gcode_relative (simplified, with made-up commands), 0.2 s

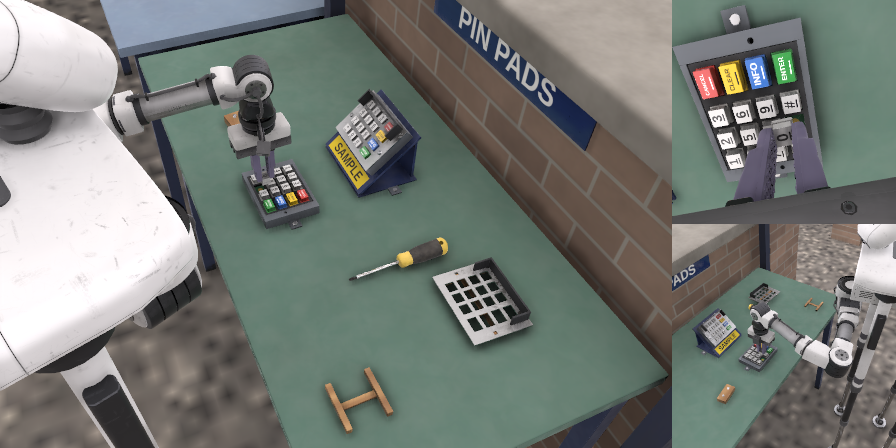R 574 244 69, 1 -1 -100, -97 23 -1, 15. Base. Camera 107 -564 913, 43 53 -73, 78 -62 1

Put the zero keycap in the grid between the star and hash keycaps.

G91 G1 X-5.3 Y7.9 Z-5.5 A-0.4 B-0.1 C-0.6 S10.0
